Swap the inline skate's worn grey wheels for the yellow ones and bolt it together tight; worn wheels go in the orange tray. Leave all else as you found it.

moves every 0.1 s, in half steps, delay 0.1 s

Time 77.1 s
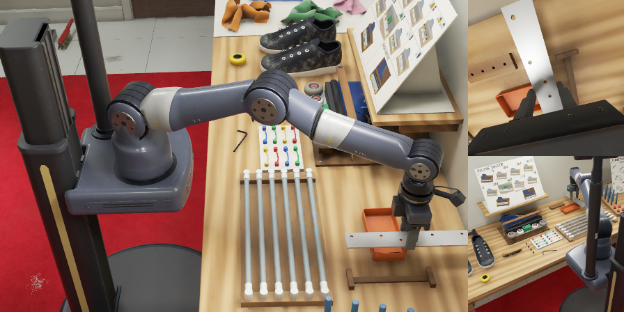C539 R587772501500600500499500400045e512694534

R499500502
hold
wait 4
R498500503
hold
hold
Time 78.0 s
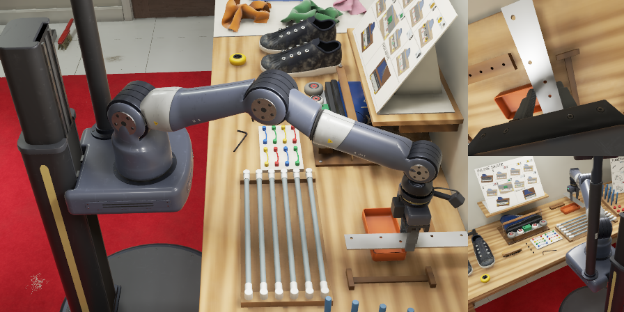C539 R587773501500600500499500400045e512694534

hold
R495486496
R491472488
R475474467
R459490447
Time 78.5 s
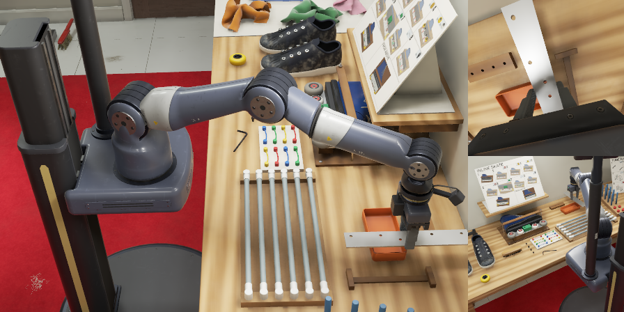C539 R586770500500600500499500400045e511692534

R452512437
R455532439
R469552457
R486558482
R495548496
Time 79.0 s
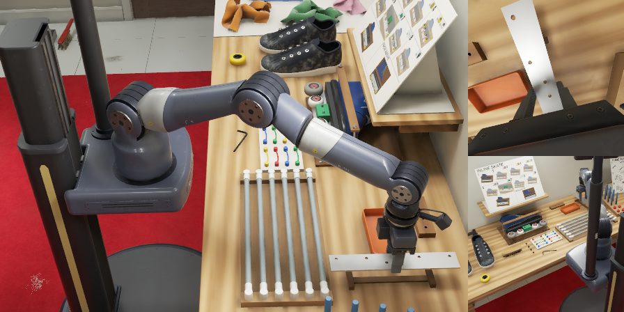C539 R576775486500600500499500400045e506691526

R497532498
R498516499
R499508502
R499504502
R499504502
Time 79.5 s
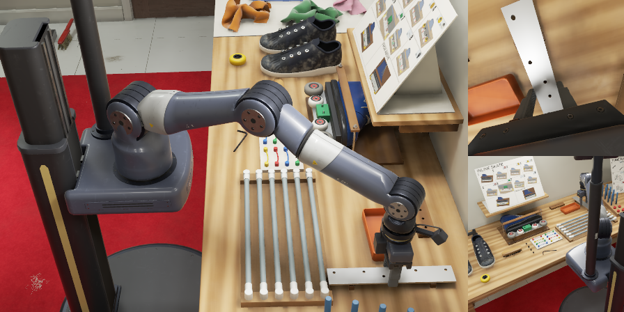C539 R576783485500600500499500400045e507695525

hold
R497504500500500500514
hold
hold
R499500502
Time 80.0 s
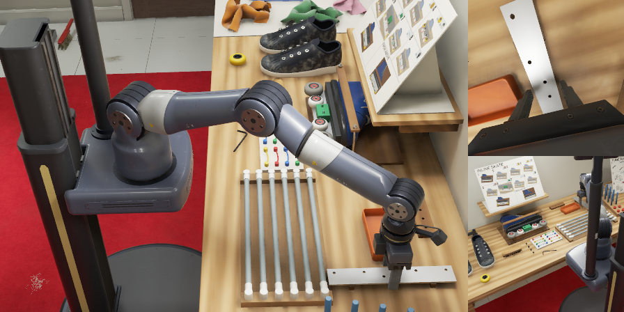C539 R576784485501600500499500400059e507695525

hold
hold
R499484502
R498464503
R493438510
R488422519
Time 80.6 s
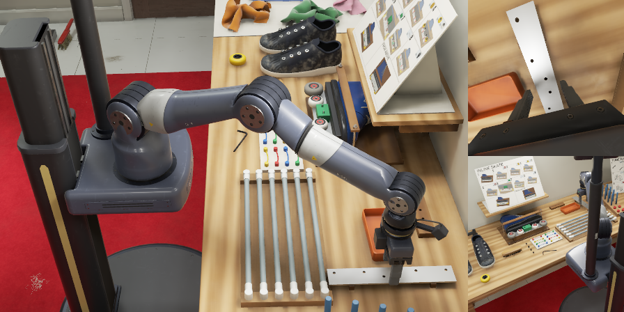C539 R575778486501600500499500400059e507692526

R476424542
R463438567
R455460584
R449480592
R448494596
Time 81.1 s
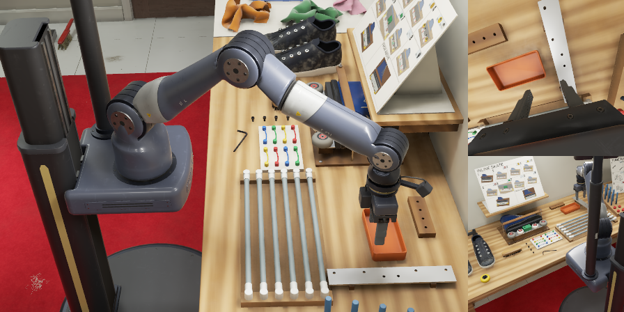C539 R567762502501600499500499400059e499670535

R450500595
R448502596
R448500596
R452500599
R456500599502500501510
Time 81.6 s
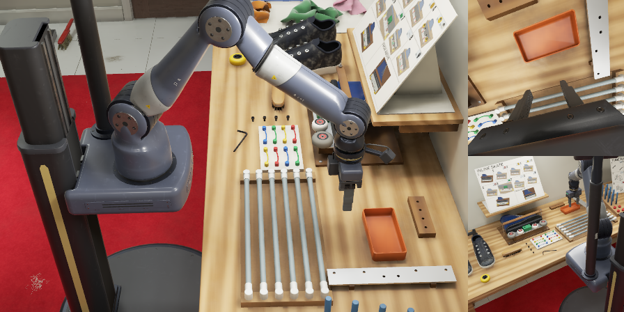C539 R553762528501600499499499400059e489654548

R464500603502502501500
R472502604502506501500
R481502606500512500500
R490502604500516500500
R497500608502516501500
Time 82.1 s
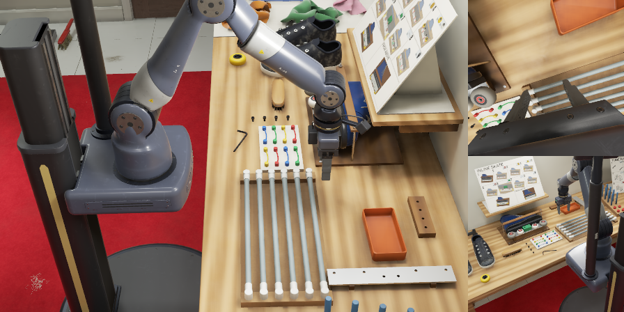C539 R546762557501600499493499400069e483648562

R503500607502516501500
R504502605500516500500
R503502607501516498500
R504502605503516500500
R506500606502516501500
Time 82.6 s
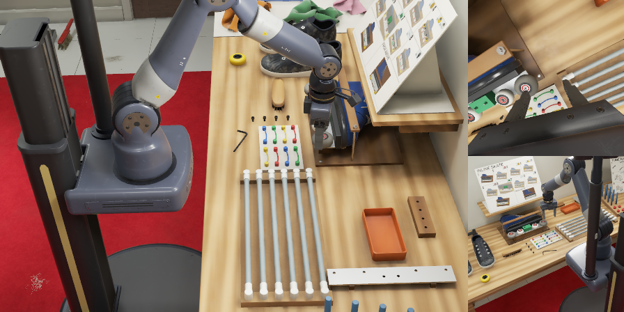C539 R547762587501600499478500403069e484648576

R506500606500516500500
R504502605501516498500
R504502605503516500500
R504502605502516501500
R504500605500516500500
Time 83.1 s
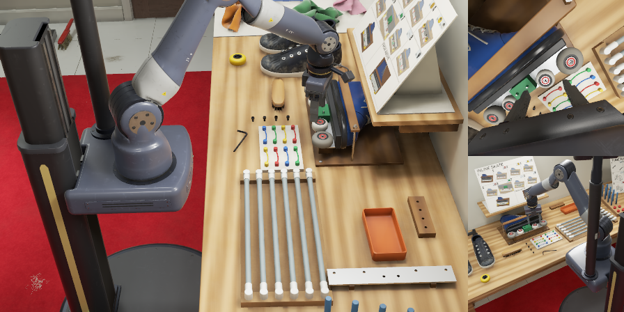C539 R549762616500600500463500407069e486652589

R505500608501518498500
R505502608501518498500
R504502605500516500500
R503502600502514501500
R503502590503514500500
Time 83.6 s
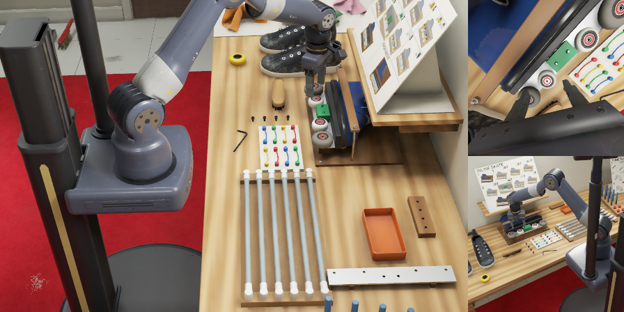C539 R550762646500600499448499414069e488661605

R501510563501510498500
R501518533
R500516513503502500500
hold
R498500499500500500500
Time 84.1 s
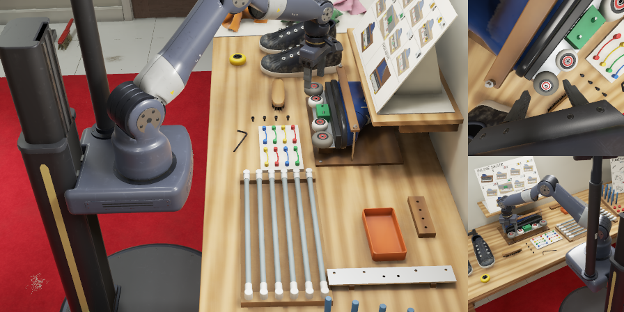C539 R551765658501600500443500418069e490668613

hold
hold
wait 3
R498500496
R499500494
hold
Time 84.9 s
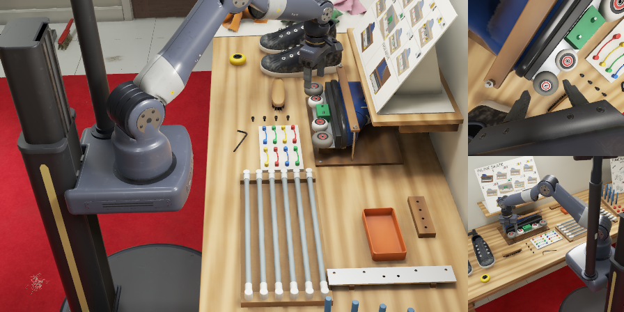C539 R551764658500600500443500418069e490668613

hold
hold
R500512497
R500524497
R500530497
R500528497
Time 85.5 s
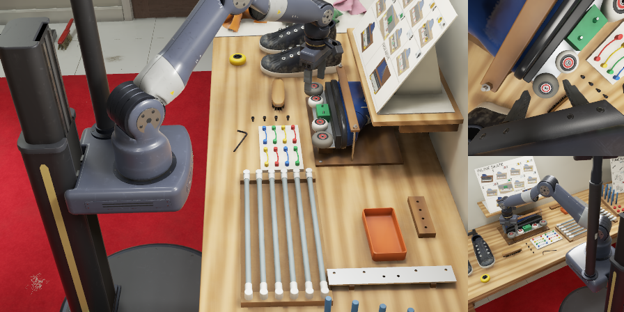C539 R551767658500600500443500418069e491670613

R500524497
R498522496
R498512499
R498504499
hold
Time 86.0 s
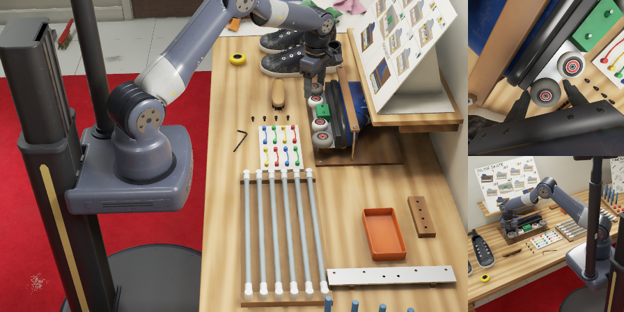C539 R551773657500600500443500418069e492672614

R498500499500500500497
hold
R498500499500500500497
hold
R498500499501500498497
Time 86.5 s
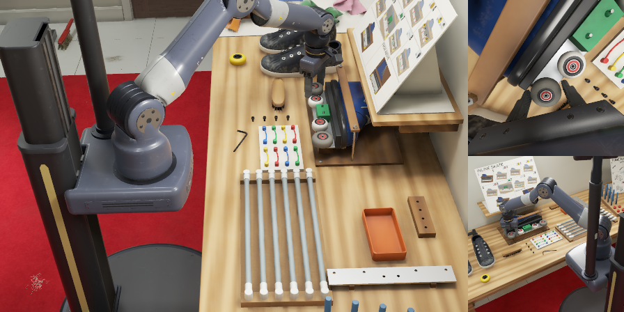C539 R551773658500600500443500418063e492672614

hold
R497500498500500500497
hold
R500500497500500500497
hold
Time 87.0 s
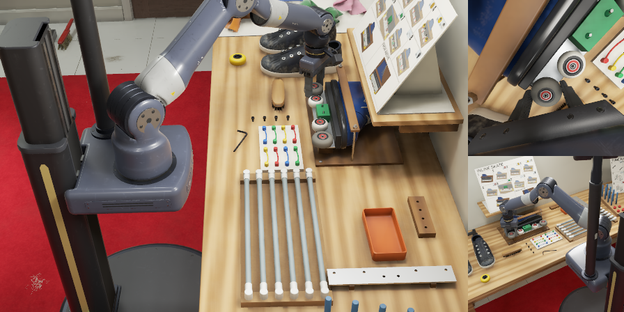C539 R551773658501600500443500418057e492672614

hold
hold
R498492499
R498482499
R498472499
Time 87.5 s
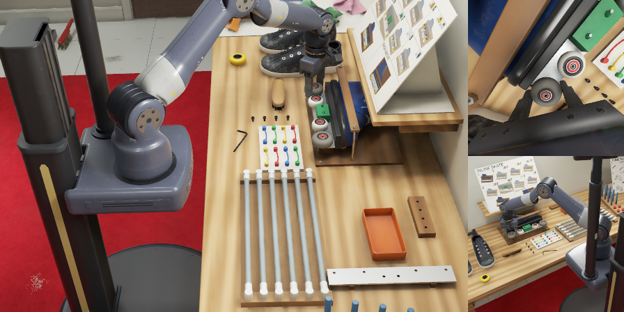C539 R551772658501600500443500418057e492672614

R497470498
R494470491500492500500
R490472480500480500500
R482484457500458500500
R475496437502438501500
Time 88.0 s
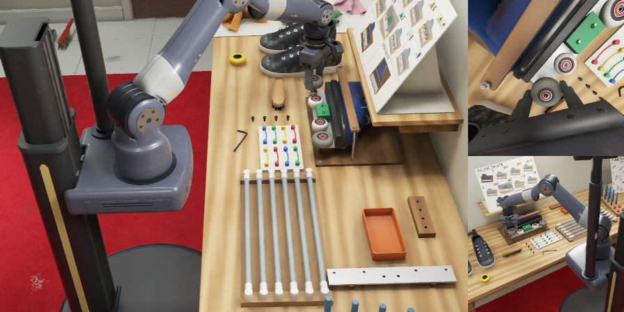C539 R550765656501600500449500414057e490667611

R473502435500436503500
R476502445499444502500
R483510465500464500497
R490518483500484500500
R492518491500494500500
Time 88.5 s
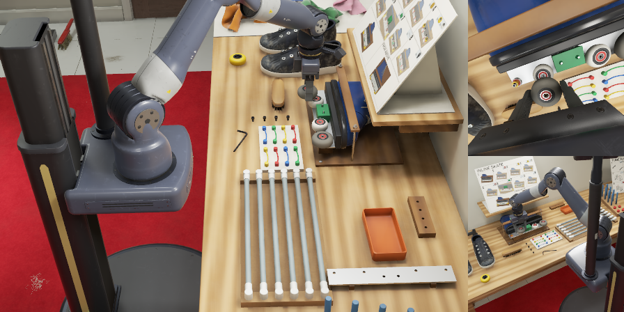C539 R545765642500600500497500400057e486659604

R491512496
R488512499
R487516498
R488518499
R491518498
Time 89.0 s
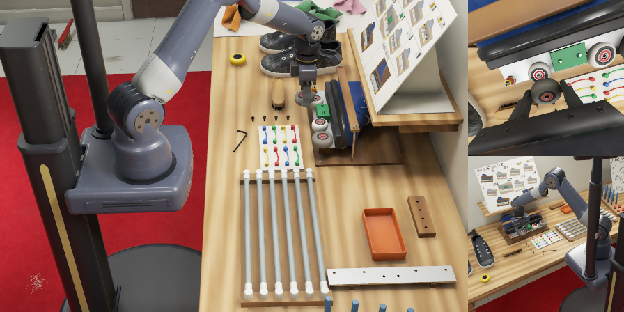C539 R542769641500600500499500400057e486659604

R493520500
R496520499
R498518499
R501518498
R504516498
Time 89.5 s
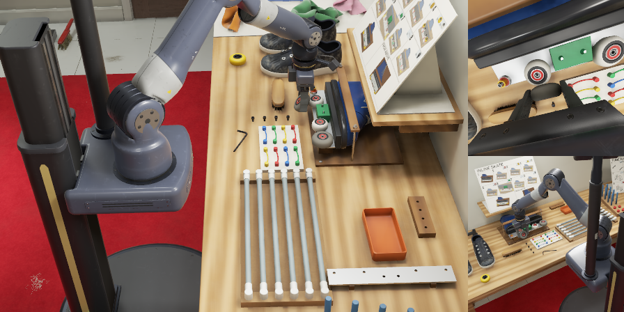C539 R541773641500600500499500400057e487661605

R504514498
R506512499
R506512499
R506508499
R504504498500500500497
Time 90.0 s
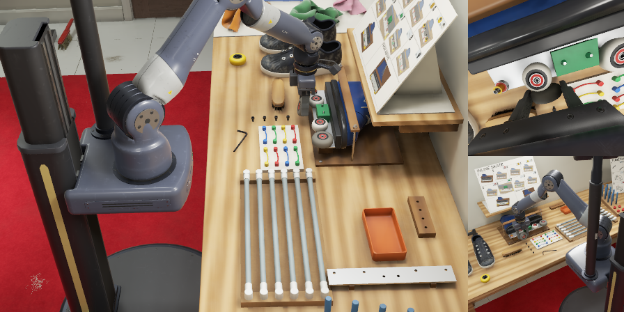C539 R542777641500600500499500400057e489663606

R504504498
hold
hold
hold
R496496499
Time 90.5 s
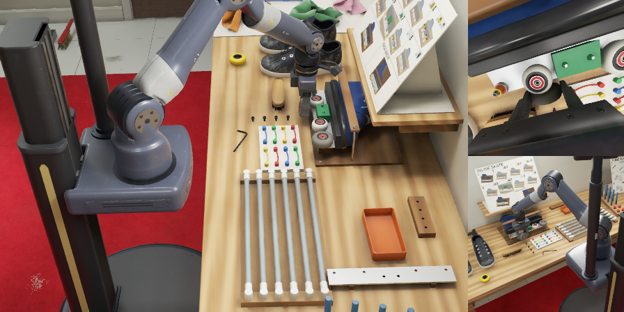C539 R542777641500600500499500400057e490663606

R491490498
R491478498
R497464498
R498442496
R498422489
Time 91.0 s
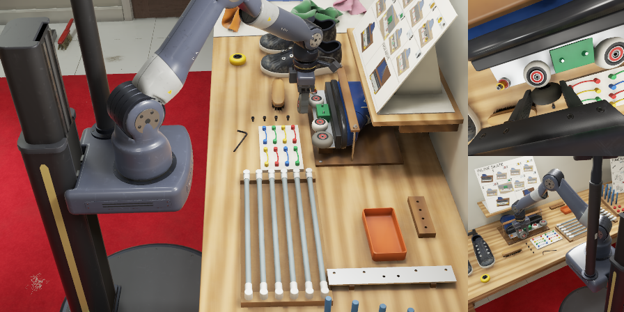C539 R541773641500600500499500400057e487661605

R500412473
R500412453
R501432428
R501454411
R502474397
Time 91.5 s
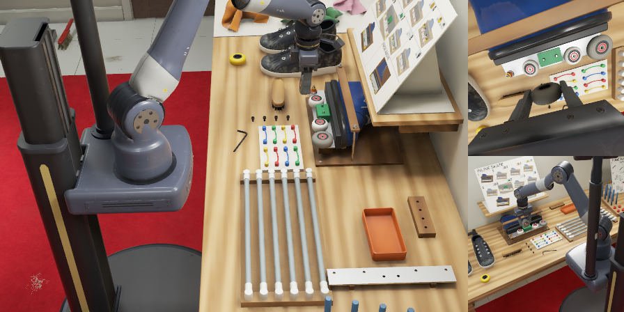C539 R542751631500600500499500400057e479649595

R501490394
R503498392
R503500392
R504500391
R503502392
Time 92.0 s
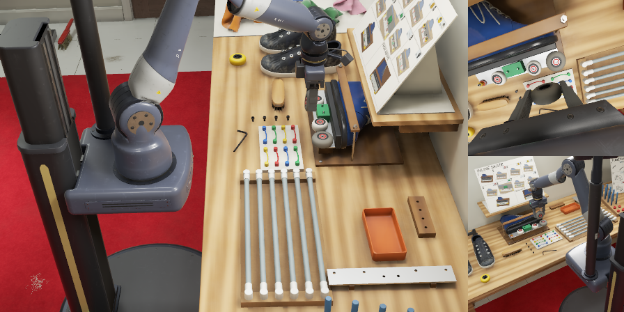C539 R543747602500600500499500400057e475643582

R501502394
R501502391
R503500392
R504500394
R504500394
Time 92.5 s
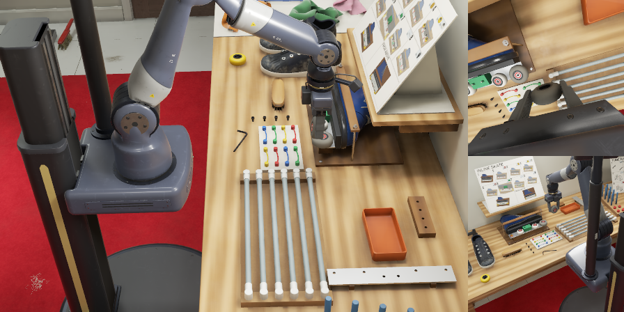C539 R544748573500600500499500400057e474642570

R506502395500504500500
R520502416500516500500
R540502443498534499500
R561506485498562499500
R573516519497582500500
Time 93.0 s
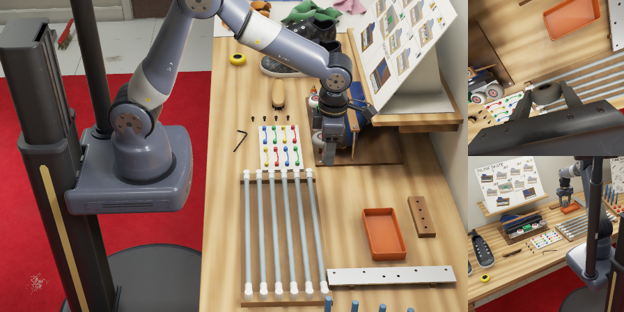C539 R549748549500600500486500401057e479645560

R563544529499568502500
R543572522500540500500
R519594512500518497500
R505600504
R497594500
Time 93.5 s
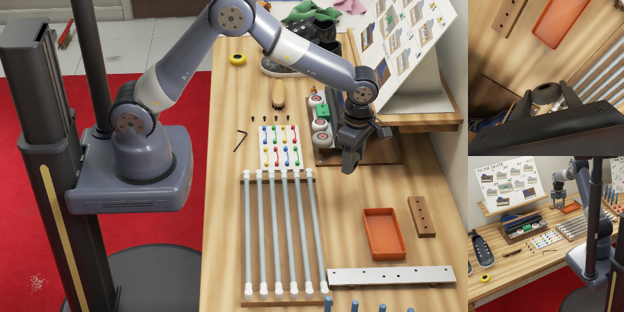C539 R563762553499600500441499419057e494656561

R496578499
R497554500
R498532499
R498516499496500495500
R498508499491500488500
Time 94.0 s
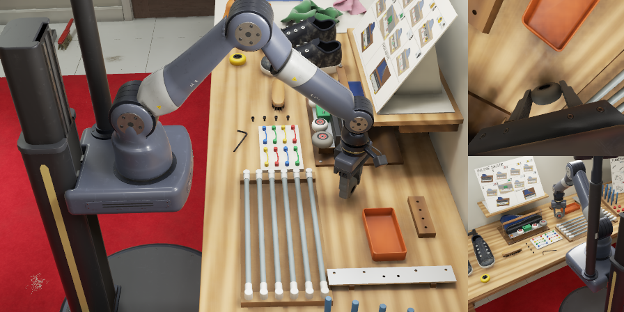C539 R563780553500600500441500419057e502664561

R501502498487500480500
R500502497482500477500
R500500497479500474500
R498500499482500474500
R500500497482500474500
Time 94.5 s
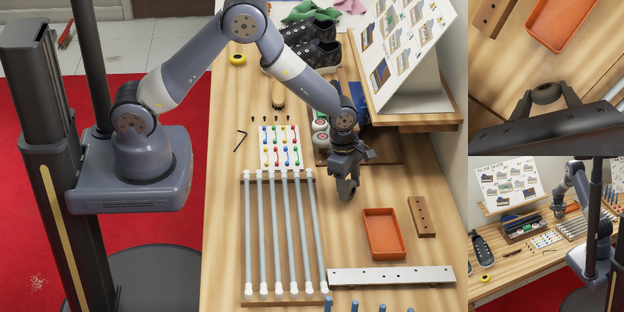C539 R563781553517598486441499420057e498660564

R500502497482500477500
R501500498486500479500
R501502498488500483500
R500502500
R497502500498500496500
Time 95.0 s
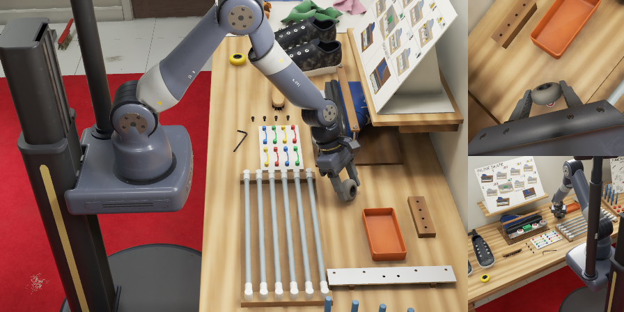C539 R564781553537589473441500419057e497659569

R498502499
hold
hold
R497492498507502510500
R497484498516502522500
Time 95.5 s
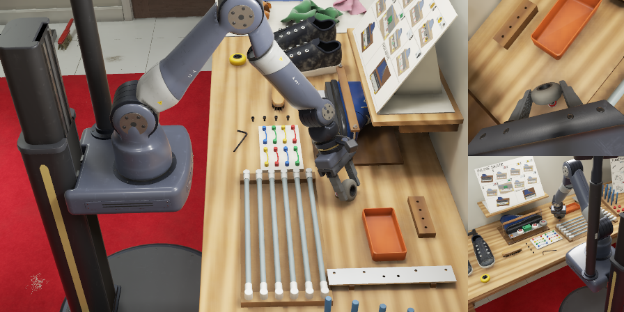C539 R564781553538588472441500419057e497658569

R499480502520500527500
R498480503520498527500
R498478503521498526500
R498478503521500526500
R496476502521500526500
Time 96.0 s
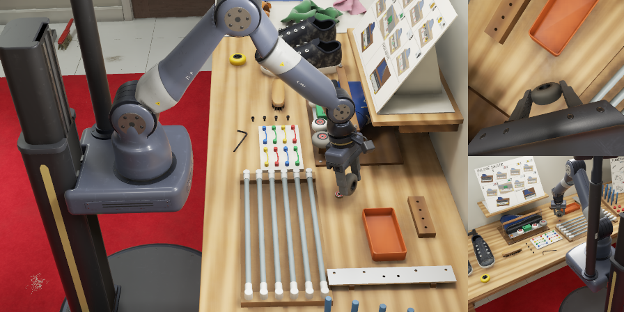C539 R563776553517598487441500420057e496658564

R497476500519502524500
R502486487511508516500
R509496472504516505500
R517500450500530500500
R524498431500544500500
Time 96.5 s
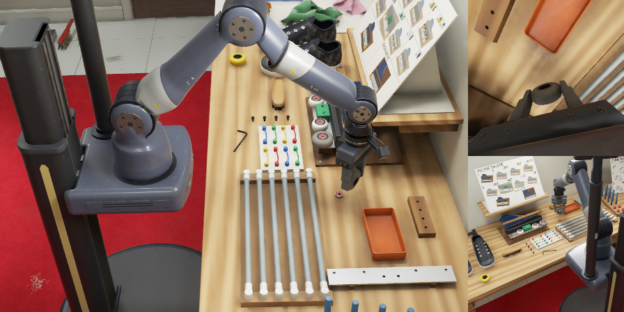C539 R564771550500600500436500423057e498661559

R530500415500554500500
R535500406498560499500
R536498402498560499500
R533498405500558500500
R528500419500552500500
